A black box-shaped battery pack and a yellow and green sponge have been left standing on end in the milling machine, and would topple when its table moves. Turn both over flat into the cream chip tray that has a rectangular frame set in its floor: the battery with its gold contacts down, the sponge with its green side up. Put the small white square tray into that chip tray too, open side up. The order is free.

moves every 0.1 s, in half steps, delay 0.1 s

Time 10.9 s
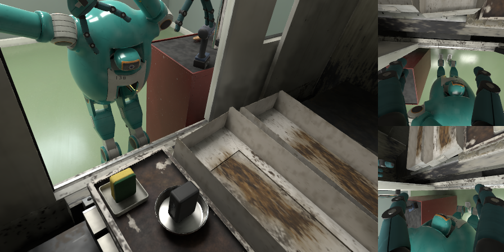C540 R446580455568573501441555441126t500425646i512574647m488574647e339565436 L513570476500600500422500437126t500575645i512426647m488426647e455548506

R504502521486482499500e503490502
R504502518487484500500e503490502
R502500517487486500500
R501502516490488500500
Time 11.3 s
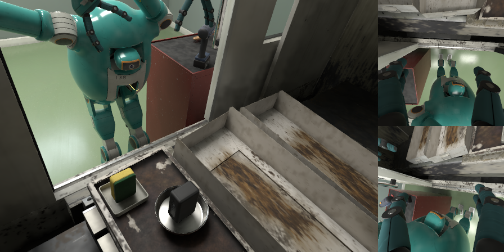C540 R446580460568574501450548428126t500425646i512574647m488574647e340563437 L513571476500600500422500437126t500575645i512426647m488426647e455548506

R501500511490490500500
R501502508493492500500
R500502507494494501500
R499500504497496500500
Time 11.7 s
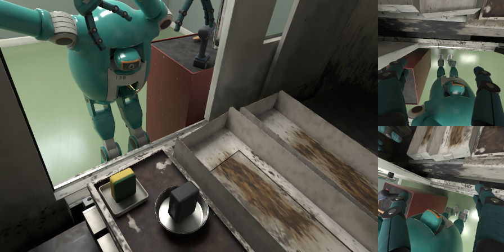C540 R447581462568574501455543422126t500425646i512574647m488574647e341563437 L513571476500600500422500437126t500575645i512426647m488426647e455548506

R500500503
hold
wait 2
R501498498
R508496493
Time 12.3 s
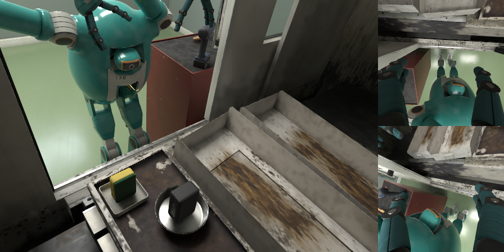C540 R447581463568574502456542421126t500425646i512574647m488574647e341562437 L513571476500600500422500437126t500575645i512426647m488426647e455548506

R518492486503500500500e510488500
R530486478503502500500
R541482466506504499500
R551484453506504499500
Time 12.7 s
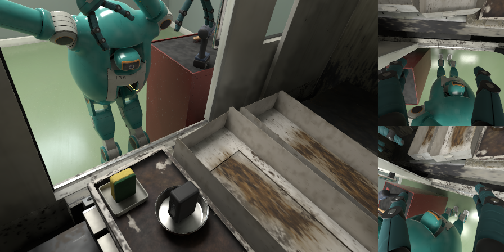C540 R451578459568573502455543422126t500425646i512574647m488574647e345559436 L513571476500600500422500437126t500575645i512426647m488426647e455548506

R561486441506506499500
R570488428506508499500e552476485
R579494414504510501500e561472486
R584504403502512501500e568476484
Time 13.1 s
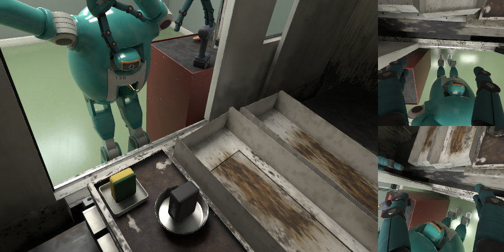C540 R465576445568574503452547426126t500425646i512574647m488574647e356554432 L513570476500600500422500437126t500575645i512426647m488426647e454548507

R586518392499516502500e573482483
R583530382495518504500e578486484
R581538375491518505500e582492485
R576546372488518506500e585496487
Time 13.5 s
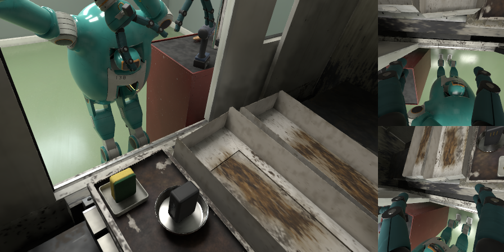C540 R483580421565576494442544431126t500425646i512574647m488574647e374551428 L513571476500600500422500437126t500575645i512426647m488426647e454548507

R567556370487518507500e587502489
R557558370483518509500e583506493
R547558377477516510500e582510495
R538558385476514512500e578516497
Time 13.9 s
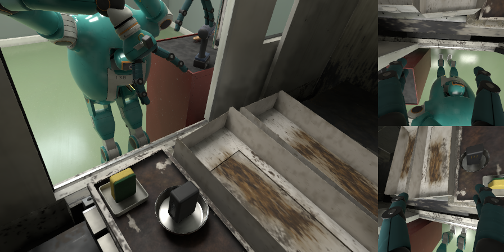C540 R496592393558579479432533435126t500425646i512574647m488574647e393553426 L513571476500600500422500437126t500575645i512426647m488426647e455548506

R532546396474512511500e572514502
R525544405476510512500e566520503
R519536416477508510500e560520504
R515528428478506509500
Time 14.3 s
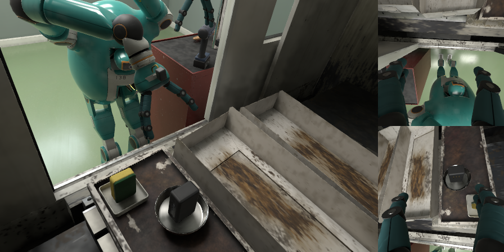C540 R502602371549578462425515436126t500425646i512574647m488574647e407557426 L513571476500600500422500437126t500575645i512426647m488426647e454548506

R513522444480506510500
R509514459482504507500
R506510472486502505500
R502506481492502504500
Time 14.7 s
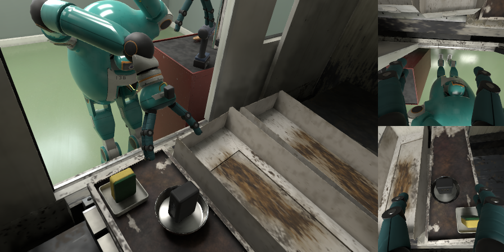C540 R504607360543575450422502437126t500425646i512574647m488574647e415561427 L513571476500600500422500437126t500575645i512426647m488426647e455548506

R502502491
hold
R500500500
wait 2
R501516498 L502512497502500501500
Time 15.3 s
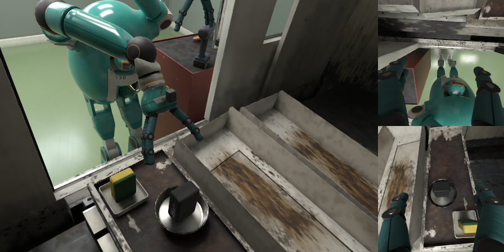C540 R504607358542574448422500438126t500425646i512574647m488574647e416561427 L513571476500600500422500437126t500575645i512426647m488426647e455548506

R502540497502500501500e494540475 L505532494e506524489
R504560495503500502500e486570456 L511562486505500504500e514550478
R498564496e479584451 L519594475510500507500e527572465
R500526497e476570462 L522592474511500509500e528568466
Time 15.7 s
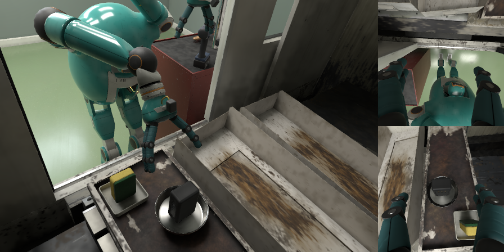C540 R505619357540576449422500438126t500425646i512574647m488574647e414574420 L515582474498600503422500437126t500575645i512426647m488426647e457558502

R498512503497500498500e480566470 L516580482510500507500e524560473
R496500505497500498500e485554476 L509550492505500504500e514540485
R498492503e490534487
hold
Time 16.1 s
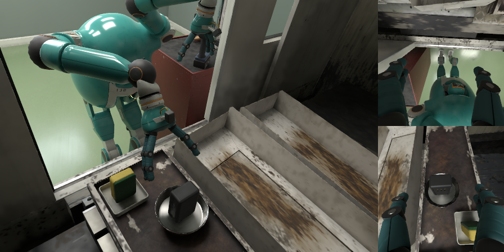C540 R505620358542574448422500438126t500425646i512574647m488574647e410585414 L518596471493599509422500437126t500575645i512426647m488426647e461566498

R502500501500500500500
R502506501
hold
R502510497t500507500i500493500m500493500
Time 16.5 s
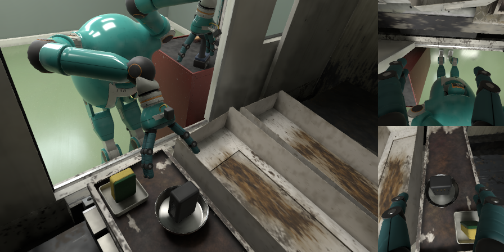C540 R505619358542574448422500438126t500425646i512574647m488574647e410585414 L518595471493599508422500437126t500575645i512426647m488426647e461566498

R509520489498498499500t500512500i500488500m500488500
R517538481t500511500i500489500m500489500
R525554471497498498500t500509499i500490499m500490499
R530562465497498498500t500507500i500489500m500489500
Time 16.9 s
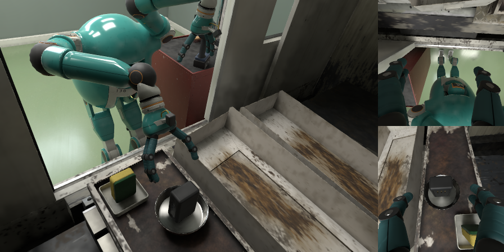C540 R507625355543574448423500437108t500437646i512562647m488562647e414590414 L518596471493599508422500437126t500575645i512426647m488426647e461566498

R528560466497498498500t500506500i500490500m500490500
R526548472t500506500i500495500m500495500
R520536477t500505500i500501500m500501500
R515524484t500502501i500495500m500495500
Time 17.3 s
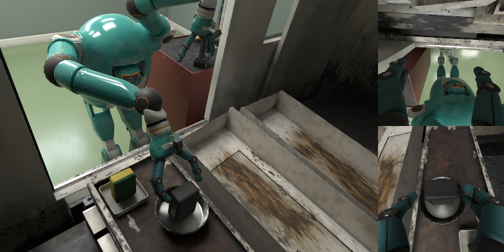C540 R513636348544572447423500436090t500445646i512552647m488552647e421597414 L518596470494599509422500437126t500575645i512426647m488426647e461566498

Rt500498500i500499500m500499500
R501502498t500501500i500498500m500498500
Rt500513499i500492500m500492500
Rt500503500i500499500m500499500
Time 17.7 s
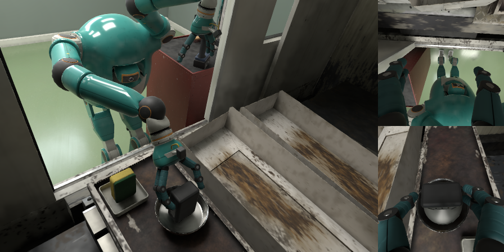C540 R514639347544572447423500436087t500446646i512550647m488550647e423598415 L518596471494599509422500437126t500575645i512426647m488426647e461566498

Rt500500499i500499500m500499500
Rt500501500i500496500m500496500
Ri500496500m500496500
Rt500504500i500496500m500496500
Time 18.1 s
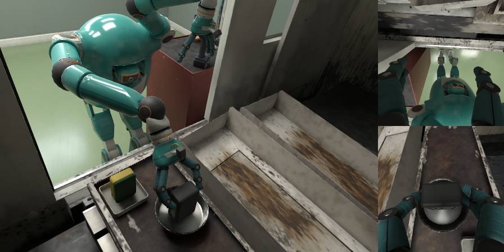C540 R514639347544572447423500436077t500451646i512545647m488545647e423598415 L518596471493599509422500437126t500575645i512426647m488426647e461566498

Rt500504500i500495500m500495500
hold
Rt500503500i500495500m500495500
Rt500504500i500500499m500500499
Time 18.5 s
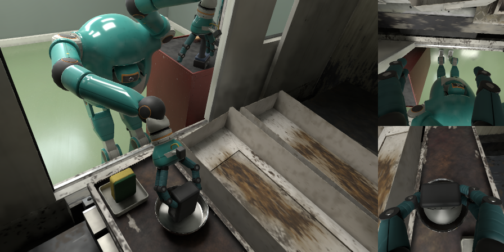C540 R514638347544572447423500436069t500455646i512541647m488541647e423598415 L518596470493599509422500437126t500575645i512426647m488426647e461566498

Ri500497500m500497500
Rt500513499i500490499m500490499
Rt500520497i500483498m500482498
Rt500522496i500482497m500482497
R500494500t500524496i500480497m500480497
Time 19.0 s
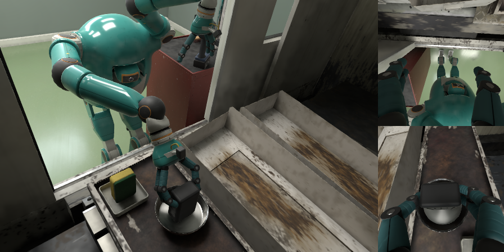C540 R514639347544572447423500436065t500458646i512539647m488540647e423598415 L518596470493599509422500437126t500575645i512426647m488426647e461566498

R500478500498498499500
R503454502495498496500
R507432508492500494500
R515418514489500491500
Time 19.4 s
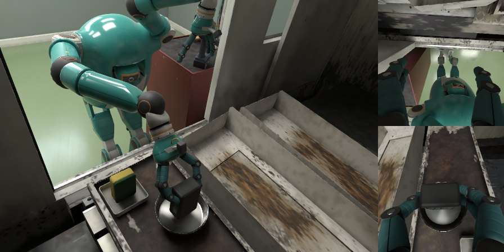C540 R515631347546570445424500435064t500458646i512539647m488539647e422595415 L518596470493599509422500437126t500575645i512426647m488426647e461566498

R523408520487500487500
R534416531487500487500
R551438549487500490500
R562464563490502493500
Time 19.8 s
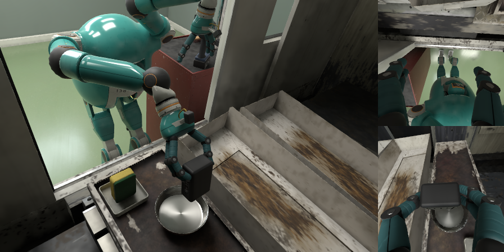C540 R522614353551560439424500435064t500458646i512539647m488539647e424588418 L518596470493599509422500437126t500575645i512426647m488426647e461566498

R568486572494502495500
R568500575
R570504576497500498500
R570506574
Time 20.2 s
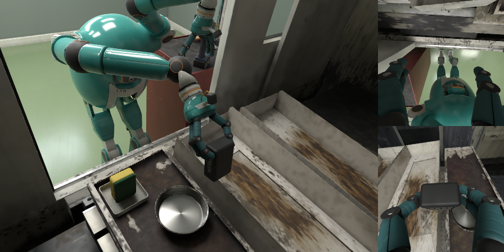C540 R537613369552557436423499436064t500458646i512539647m488539647e434587425 L518596470493599509422500437126t500575645i512426647m488426647e461566498

R571514572496500495500
R569532561495502494500
R562556540492502494500
R555574517490500493500
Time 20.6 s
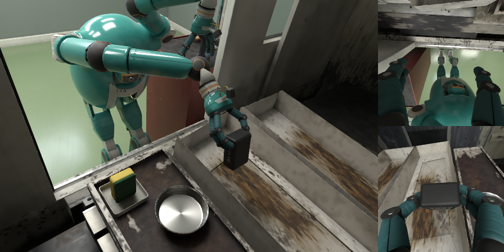C540 R552619381554552434423500437064t500458646i512539647m488539647e447591433 L518596471493599509422500437126t500575645i512426647m488426647e461566498

R540586493489500491500
R527588481489500491500
R520580477489500491500
R517564481490500493500
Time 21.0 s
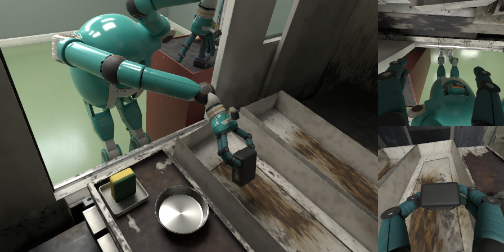C540 R559638379557544430423500437064t500458646i512539647m488539647e454605437 L518596470493599509422500437126t500575645i512426647m488426647e461566498

R513544487494500495500
R506526492
R501510496
hold
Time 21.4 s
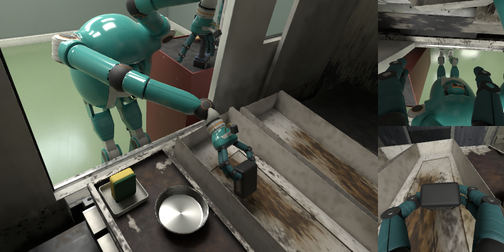C540 R561645376558541429423500437064t500458646i512539647m488539647e456611439 L518596470493599509422500437126t500575645i512426647m488426647e461566498

hold
R498516499498498499500
R494532498t500521496i500483497m500483497
R486540505502498501500t500519497i500484498m500484498
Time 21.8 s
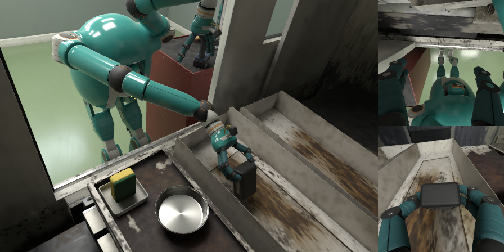C540 R561648376558540430423500436064t500458646i512539647m488539647e456613438 L518596470493599509422500437126t500575645i512426647m488426647e461566498

R482536514505498504500t500518497i500485498m500485498
R476532525508500506500t500517497i500486498m500486498e480484477
R472538529514500511500t500516497i500487498m500487498
R477548523517500513500t500516498i500488499
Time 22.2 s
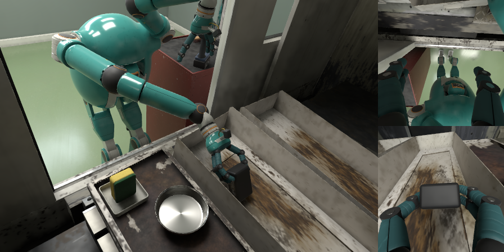C540 R556653381558545432424500435065t500457645i512539646m488539647e451609433 L517595471494599508422500437126t500575645i512426647m488426647e461566498

R485554513518500516500m500488498
R492556504516500515500i500489499
R500542500516500512500t500516498
R500528500513502510500
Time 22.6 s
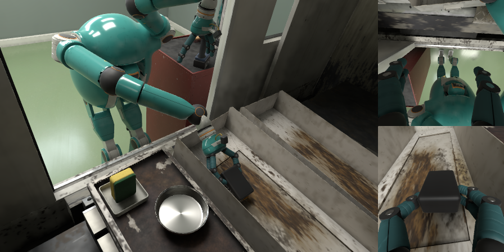C540 R554663383553558438424500435065t500457645i512539646m488539647e451612434 L518596470493599509422500437126t500575645i512426647m488426647e461566498

R500522500511500509500
R501522498510500507500 L500500500
R501518498508500506500
R500510500506500505500
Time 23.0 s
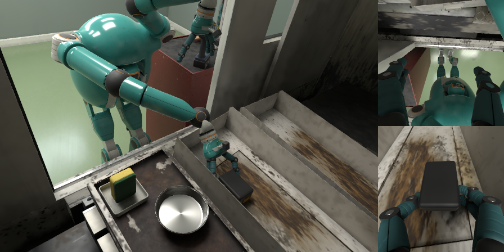C540 R554666383549564441423500436065t500457645i512539646m488539647e454615437 L518596471493599509422500437126t500575645i512426647m488426647e461566498

hold
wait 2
Rt500508500i500494500m500494500
R500510500t500499500i500499500m500499500
Rt500498500i500501500m500501500
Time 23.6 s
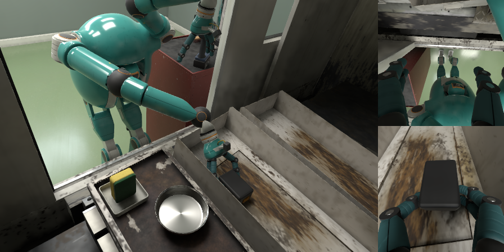C540 R554666383549565442424500436066t500456645i512539646m488539647e455616438 L517596471493599509422500437126t500575645i512426647m488426647e461566498

Rt500498500i500503500m500503500
Rt500497500i500504500m500504500
Rt500493500i500509500m500510500
Rt500495500m500512500
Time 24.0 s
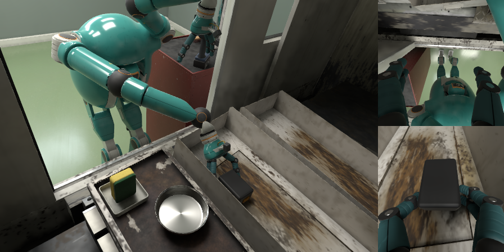C540 R554667383548566442424500436072t500453645i512543646m488541646e455616438 L518596471493599509422500437126t500575645i512426647m488426647e461566498

Rm500512500
Rm500510499
R498504499
Rm500509499
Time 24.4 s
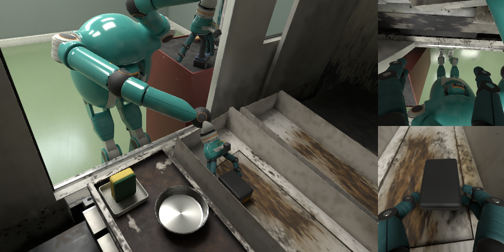C540 R555667383549566442424500435083t500449645i512549646m488548646e455616438 L518596471493599509422500437126t500575645i512426647m488426647e461566498

hold
Rm500509499
Rm500509499
Rm500510500
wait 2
R489490504
R482472514
R471448521m500509499
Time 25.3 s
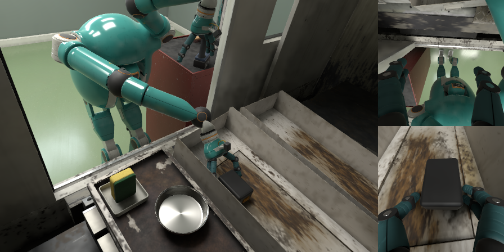C540 R554666385549566443424500435085t500449645i512549646m488552647e453612435 L518596471493599509422500437126t500575645i512426647m488426647e461566498

R469432534503500502500m500500499
R465416536508502506500m500494500
R462408536513502510500m500493500
R459404534514502511500
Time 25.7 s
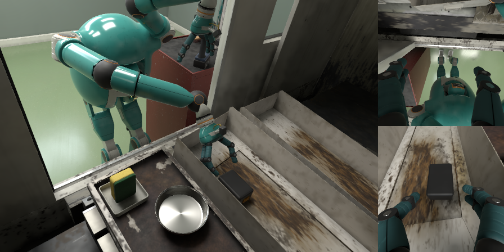C540 R547651391546569444423500436085t500449645i512549646m488553646e445598429 L518596471493599509422500437126t500575645i512426647m488426647e461566498

R456402531516502512500
R446408521516502515500
R434418507519502517500
R418438485521502516500
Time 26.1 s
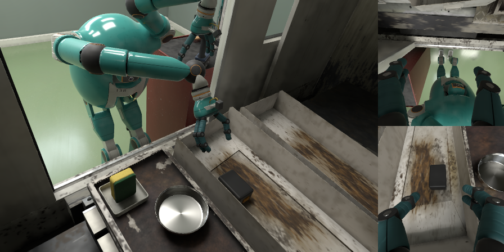C540 R536631397539579452422500437084t500449645i512549646m488550646e437586427 L518596471493599509422500437126t500575645i512426647m488426647e461566498

R408460465521502516500
R404480451519500517500
R406492445519500515500
R407498441517500513500
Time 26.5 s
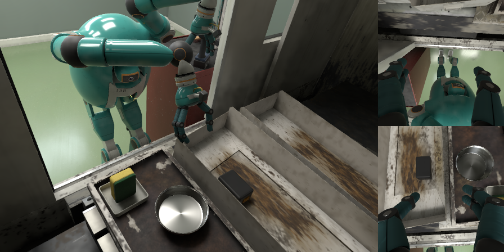C540 R516624389529589463422500438084t500449645i512549646m488550646e424583420 L518596471493599509422500437126t500575645i512426647m488426647e461566498

R407500441517500513500e447496480
R405500440516500515500e454496485
R408500442515500514500
R408504442516500512500
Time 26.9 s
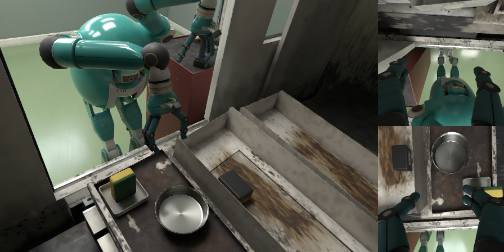C540 R496624377520595475422500438084t500449645i512549646m488550646e414583416 L517596471493599509422500437126t500575645i512426647m488426647e461566498

R408506442516500512500
R415508447511498511500
R427510454508498509500
R446508466508500506500
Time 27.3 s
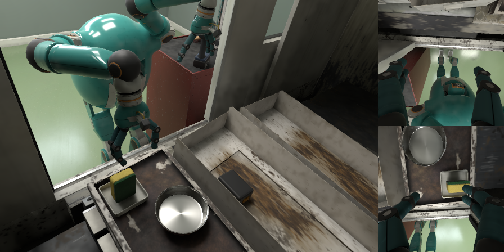C540 R477625365512598485422500437084t500449645i512549646m488550646e408585414 L517596471493599508422500437126t500575645i512426647m488426647e461566498

R463506476505500504500
R483504489
hold
R500500500
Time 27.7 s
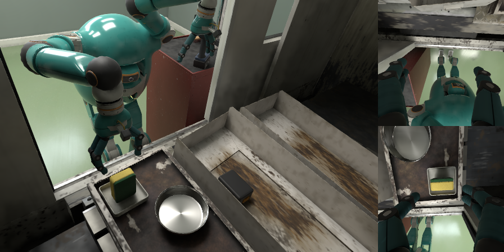C540 R470626361510599488422500437084t500449645i512549646m488550646e406586413 L517596471493599509422500437126t500575645i512426647m488426647e461566498

hold
Rt500502500i500499500m500498500
R502512497502500501500i500496501m500496501
R504526495i500499500m500498500
R505542491502498501500t500503500i500496500m500496500
R506550489t500501500i500501500m500501500
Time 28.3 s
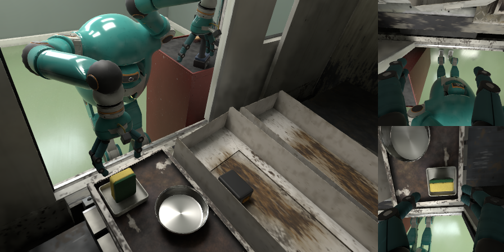C540 R470630361510599488422500437080t500451645i512547647m488547647e407588412 L518596471493599509422500437126t500575645i512426647m488426647e461566498

R507552490502498501500m500501500
R506548492t500499500
R505538494
R502528497
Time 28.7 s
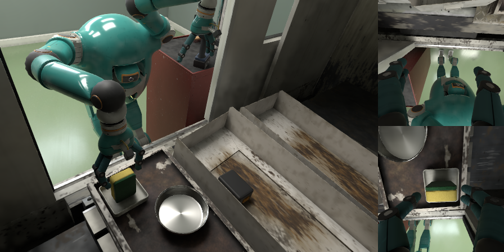C540 R472641359509599489423500436079t500451645i512548647m488548646e408593411 L518596471493599509422500437126t500575645i512426647m488426647e461566498

R501514498
hold
hold
Rt500505500i500496500m500496500
Rt500512500i500488500m500488500
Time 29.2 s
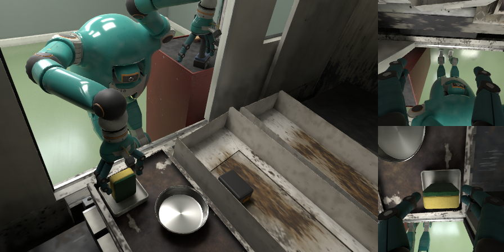C540 R472643358509599489423500436080t500451645i512548647m488548646e408594411 L518596471493599509422500437126t500575645i512426647m488426647e461566498

Rt500512500i500488500m500488500
Rt500510500i500489500m500489500
Rt500503500i500498500m500497500
Rt500507499i500495499m500495499
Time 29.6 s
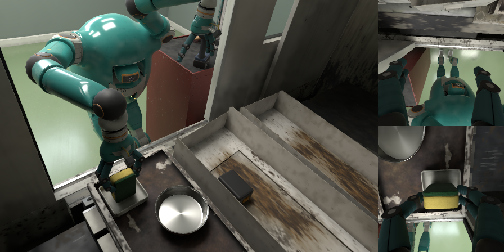C540 R472643358509599489423500436058t500462646i512537647m488537647e408594411 L518596471493599509422500437126t500575645i512426647m488426647e461566498

R500496500t500510498i500493499m500492499
R502482501498500499500
R506464502t500509499i500493499m500492499
R521444511495502496500t500508499i500494499m500493499
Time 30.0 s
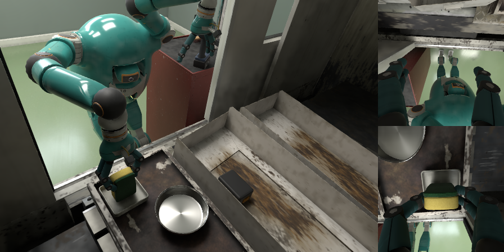C540 R472641358510599489423500436049t500467645i512533646m488534646e409593412 L518596471493599509422500437126t500575645i512426647m488426647e461566498

R543432520492502494500t500506500
R561428529490500493500t500503500i500497500m500495500
R572430535489500491500t500502500m500496500
R580436541487498490500t500502500i500498500m500497500
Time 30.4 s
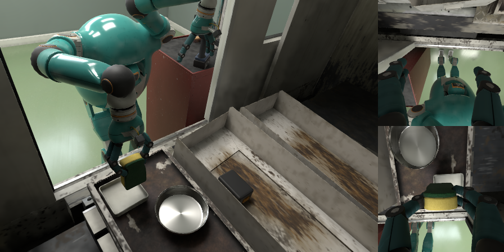C540 R482627363514598483423500436046t500469645i512531646m488532646e415586416 L517596471493599509422500437126t500575645i512426647m488426647e461566498

R583444543489498489500t500502500i500499500
R587456547489496489500t500501500m500498500
R589470551487492487500
R591484555485490486500i500499500
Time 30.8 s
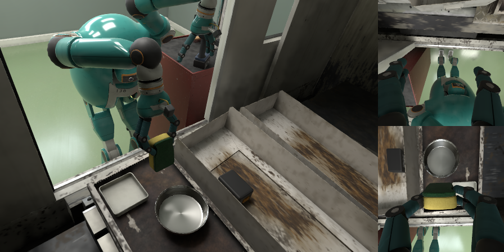C540 R500616372522594475424500435049t500467646i512532646m488533647e425582421 L518596471493599509422500437126t500575645i512426647m488426647e461566498

R592494558487490485500e531492519
R592502558488488486500e531498522
R591504559488488486500t500502500e536500522
R591506559488488486500
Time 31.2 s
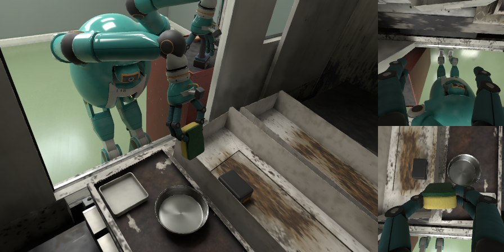C540 R520614384534589468430501428050t500466646i512532647m488533647e433581426 L518596471493599509422500437126t500575645i512426647m488426647e461566498

R591504559487488485500
R591504559487488485500i500499500
R592506558487488485500
R593514556487488485500
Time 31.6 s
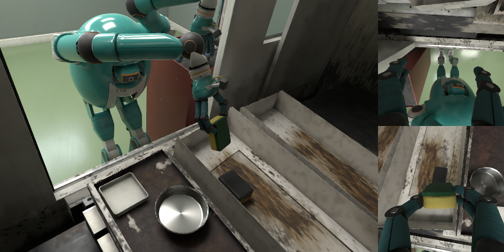C540 R540615397546581464437501422051t500465646i512533647m488533647e443583433 L517596471493599509422500437126t500575645i512426647m488426647e461566498

R591526549487488485500m500498500
R583546536488490483500
R573570520488494483500
R557588501488496483500
